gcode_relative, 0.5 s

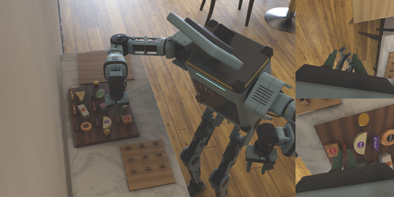R 463 -309 87, 0 -1 -100, 86 -51 1, 16. L 328 391 182, 0 0 -100, 59 -81 0, 48. Base. Camera 1306 750 1441, -52 -52 -68, -72 70 1

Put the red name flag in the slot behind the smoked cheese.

T1 G91 G1 X-79.4 Y-102.3 Z39.9 A0.0 B-0.4 C0.0 S45.9
